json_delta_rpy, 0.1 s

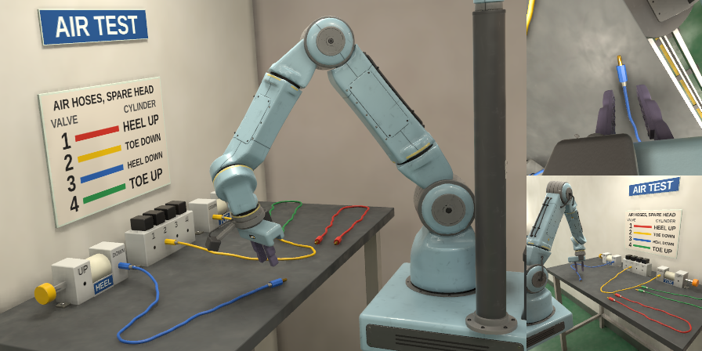R 406 161 889, -13 -29 -95, -90 43 -1, 27. Base. Camera -247 1396 1346, 45 -87 -20, -89 -45 -7

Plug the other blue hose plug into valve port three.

{"arm": {"position": {"x": -0.4, "y": -1.1, "z": -3.0}}}
